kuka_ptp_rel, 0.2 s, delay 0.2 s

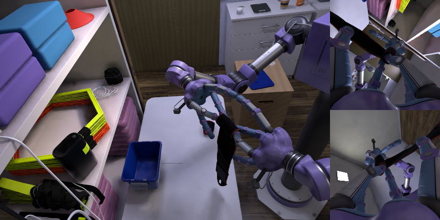R joints 54 11 74 134 -125 -111, 687 -93 547, 0 97 -22, -98 -4 -20, 0, tips 0 -10 182, 116 0 177, 0 10 184, -115 0 177. L joints 53 -1 76 120 -121 -112, 686 -11 546, 0 -97 -23, 98 -4 20, 0, tips 0 11 181, 116 0 177, 0 -9 183, -115 0 177. Camera 1078 303 1140, -30 -66 -69, -83 54 -15

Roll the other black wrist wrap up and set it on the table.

R: PTP_REL {A1 0.30, A2 -0.05, A3 -0.18, A4 0.32, A5 -0.33, A6 9.26}
L: PTP_REL {A1 0.35, A2 0.00, A3 -0.10, A4 0.12, A5 -0.21, A6 9.33}
L: GRIP(0.0)
